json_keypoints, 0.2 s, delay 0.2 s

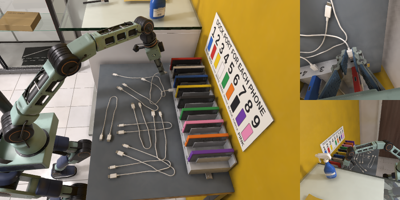R 668 295 50, 35 0 -94, 1 100 0, 15. Base. Camera 503 -477 802, 9 61 -79, 99 -10 4
{"arm": {"points": [626.4, 295.4, 162.5, 668.3, 278.0, 50.1, 668.5, 312.8, 50.1]}, "base": [0.0, 0.0, 0.000]}

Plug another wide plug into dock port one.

{"arm": {"points": [631.7, 295.8, 161.9, 673.6, 285.2, 49.5, 673.9, 305.2, 49.5]}, "base": [0.2, 0.0, 0.000]}
